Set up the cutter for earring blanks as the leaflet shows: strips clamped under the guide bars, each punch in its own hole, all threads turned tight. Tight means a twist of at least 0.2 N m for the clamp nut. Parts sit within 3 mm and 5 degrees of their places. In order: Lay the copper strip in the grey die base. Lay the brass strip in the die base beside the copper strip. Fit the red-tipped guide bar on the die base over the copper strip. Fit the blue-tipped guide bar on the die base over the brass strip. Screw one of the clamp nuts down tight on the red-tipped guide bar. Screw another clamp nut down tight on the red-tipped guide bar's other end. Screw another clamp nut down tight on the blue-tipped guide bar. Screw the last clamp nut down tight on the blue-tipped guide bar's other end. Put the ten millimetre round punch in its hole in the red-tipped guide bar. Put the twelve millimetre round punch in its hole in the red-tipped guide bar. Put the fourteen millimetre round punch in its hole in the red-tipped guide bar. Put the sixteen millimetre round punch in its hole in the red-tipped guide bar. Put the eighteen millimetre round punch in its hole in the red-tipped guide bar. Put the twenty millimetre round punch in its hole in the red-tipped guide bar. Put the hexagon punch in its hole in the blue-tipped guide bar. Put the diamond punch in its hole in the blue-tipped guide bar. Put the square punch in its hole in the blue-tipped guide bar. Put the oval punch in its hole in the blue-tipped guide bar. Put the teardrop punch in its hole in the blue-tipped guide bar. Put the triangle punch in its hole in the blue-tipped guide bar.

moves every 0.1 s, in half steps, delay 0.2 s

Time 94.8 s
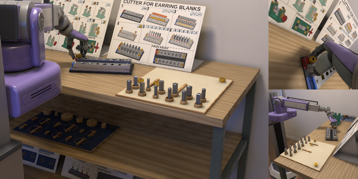C522 R435644716502600501570498572031t515524622i524570623m506571622r492531575l482532565e415590670

R504496499503398501500r500500502
R506496498503398501500m500500501
R506496500503392501500
R504496500503386501500m499500500
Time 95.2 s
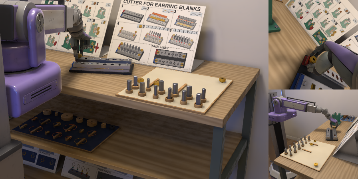C522 R435644716500600501506498600030t515525622i524570623m507570623r492532578l482532570e430590663

R503496501503382503500
R504496500503380503500
R504496500503380501500
R504498500501380502500t497502500
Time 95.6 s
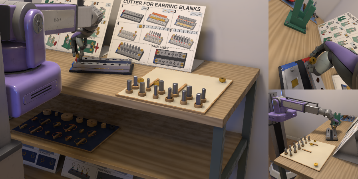C522 R435644716498600502434498575031t516524622i524570623m506570623r492532578l482532570e448590671

R505500502500384500500t492503500
R506500504500388500500t489503500
R503498507501414502500
R502498510501442502500t483498500
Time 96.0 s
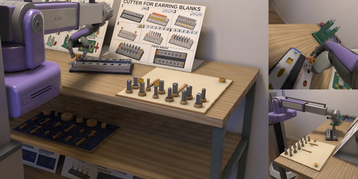C522 R435644715497600500400497504028t529527622i524570623m506570623r492532578l482532570e457591691

R501500504500470500500t488498499
R502500499
R501500497500496500500
Rt498499500
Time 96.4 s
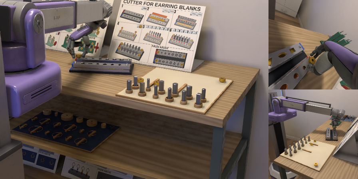C522 R435644716497600499405497470029t511526621i524570623m506570623r492532578l482532570e456591704

Rt501499501
Rt505503501i500496500m501497500
R502498499500502500500t506504501i500493500m501493500
R501500497t506505500i500495500m500496500
R501500497500502500500t504500500i500494499m500495500
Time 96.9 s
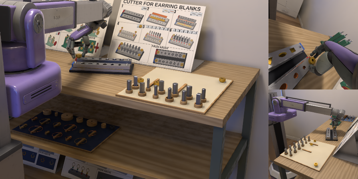C522 R435644716497600499405497469028t509526621i524569623m506569623r492532578l482532570e455591705

R500500496500510500500t503502500i500499500m500499500
R500500496500524500500t504513496i499494499m500494498r500499497l500500499
R500500496500554500500t505525491i498489497m499490495r500499496l501499496
R500500496500586500500t506531487i497485496m499486494r500499496
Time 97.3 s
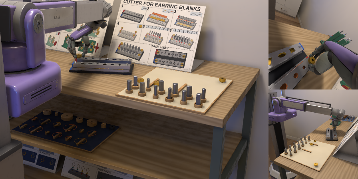C522 R435644717497600499404497472021t512527622i524564623m507564623r492532578l482532570e456591704

R500500496503608501500t506529488m499487494r500499496l502499496
R500500496503616501500r500499496l502500496
R500500496502618499500t508528488r500499496l501500496
R500500496502620499500i498486496r500499496l501499496
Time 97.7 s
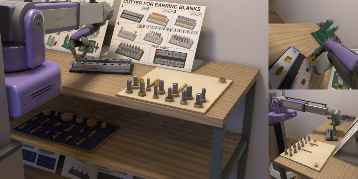C522 R435644717497600500403497523017t510530621i523562623m506562622r492531574l483531566e457591690

R500500496502620499500t509528488r500499496l500499496
R500500496502618499500r500499496
R500500496502612499500m500486494r500499496l500500498
R499500496504606499500i497484495r500499496l501501498
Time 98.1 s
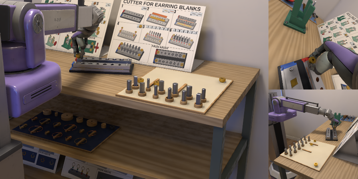C522 R436644717499600501451498587017t510531621i524562623m506563622r492529570l484530561e446590670

R497500497503600497500
R497500497501600497500
R499500496501602497500r500500497
R499500496501608497500
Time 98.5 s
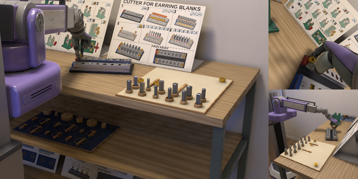C522 R436644716500600502523498597017t511531621i524563623m507563622r492528566l484531557e429590663

R499498498499614498500
R499498498499616498500
R498498501499616498500t512526489i497482495r499501498
R498500501499618498500
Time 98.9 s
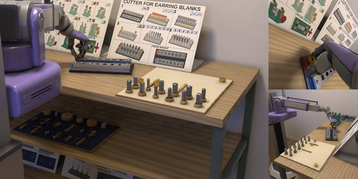C522 R436644716502600502583498556016t508532620i524564623m507563622r492528565l484531557e414590672

R498500501499618498500
R500500500497618499500
R501498502498614501500t510525490i497483495m499488495
R503498501498590501500
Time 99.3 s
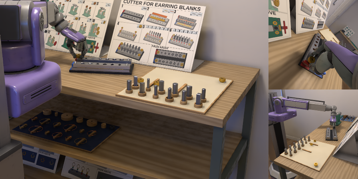C522 R435644716503600500598497478016t510532621i524564623m507562622r492529565l483531557e407591693

R503498501498562501500t510524490m499489495
R503498501498532501500
Rt510526489
R502498499500504500500
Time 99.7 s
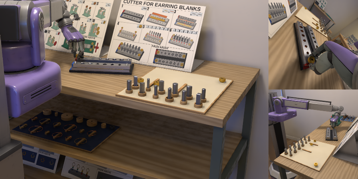C522 R435644716503600498566497425016t511531621i524564623m507561622r492529565l483531557e413591711

Ri496482495
R504498499500500500500
Rt505515495i498489498m499494498r500500499l500500501
R502498499t500502500i501499500m500499500r500500499l500500501
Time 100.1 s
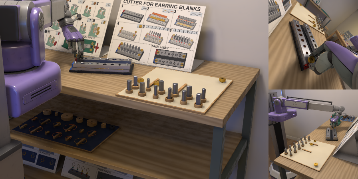C522 R435644716502600497561496421016t512531621i524564623m506561622r492529565l483531557e414591712

R502498499500492500500t500500499i501501500m500501500r499500500l501500500
R502500499500476500500m501501500r499500500l501500500
R502500499500452500500t500500499i500501500m500501500r500500499
R501498497501420502500i500501500m500501500r500500499
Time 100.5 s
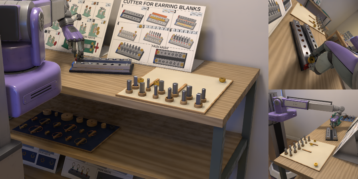C522 R435644716502600497563496422019t511530622i524565623m506562622r492529565l483531557e413591712

R501498497503396501500t500496500i500506499m500504499
R500498496502386499500t502494501m501508500r500501506l500499505
R500498496502384499500t503495501i500503499m501508500l499500508
R500498496502382499500t503499501m500504501l500500508
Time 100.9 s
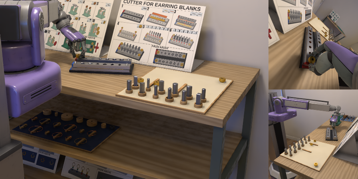C522 R435644716502600498593497462022t511528621i524567623m506565622r492529565l483531556e408591699

R500498496502382499500m500500501r500501503l499501508
R500498496503384501500r500501503
R501498497503386501500r499501503l500502505
R501500497503392501500r499501503l501501502
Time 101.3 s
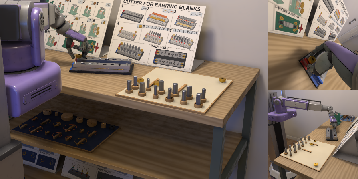C522 R435644716503600500591497542031t514524622i524570622m506571623r492530572l482530565e410590676

R501500497503396503500r499501503l501501502
R503500497503400503500l500501502
R506500498503402503500
R504498500501398504500
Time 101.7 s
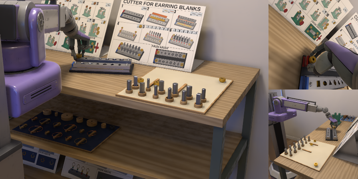C522 R435644716502600501537498593030t515525622i524570622m506569623r491531577l482532569e424590664

R503496501501392504500l501500501
R502496499501386504500
R502496499500382504500
R502496499500382504500
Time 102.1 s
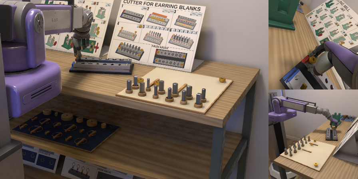C522 R435645716501600502467498594030t515525622i524570622m507570623r491532578l481532570e442590666

R503496501500382504500
R503498503497382503500
R504498505497384503500t490503499
R503498507499404503500t489501500
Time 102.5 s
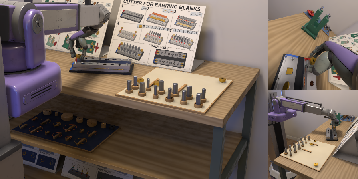C522 R435644715498600502408498540032t523523622i524570622m507570623r491532578l481532571e455591683

R501498508499432503500t484499501
R501498508498460501500t481495502
R501500504t484497500
Rt486497499
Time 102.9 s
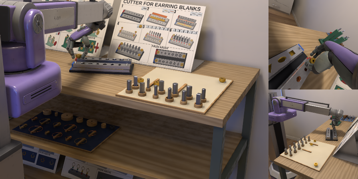C522 R435644716497600500403497476027t521528621i524570622m507570623r491532578l481532571e456591702

hold
hold
Rt504501501i499501501m500497500
R499500498t508499502i499497501m500494500
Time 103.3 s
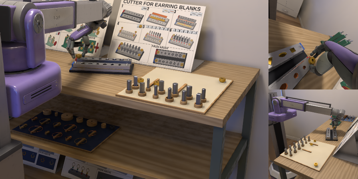C522 R435644716497600499405497469029t507526621i524570622m507570623r491532578l481532571e455591705

R499500496501502502500t509499501i500493500
R500502496500506500500t508499501m500494500
R502502495498518501500i500493499m500495500
R500502496498534501500t506509498i499496499m499497498r500499499l501500499
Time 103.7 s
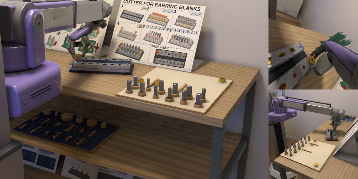C522 R435644717497600500405497469026t508525621i524568623m507565623r491532578l481532571e455591705

R500502496499566503500m499497498r501499497l501500498
R502502495499598503500t504509498i499498499m500497498r501499496l501500497
R502502495499616503500t504508499i499496500m500496499r500499496l501500497
R500500494501618502500t504508499i499495499m500495498r500499496l501500497
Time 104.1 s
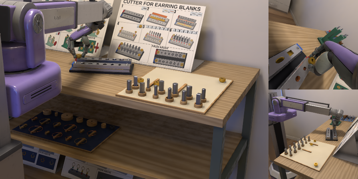C522 R435644717498600500400498492020t511527621i523562622m506562622r491531577l482532569e457591699

R500502494501618502500t505509499i499494499m500494498r500499496
R500502494501618502500t505511498r500499496l501500498
R500502494500620500500t506511497i499493498m500493497l501500498
R498502494502618499500t506511497i499491498m499491496r500500497
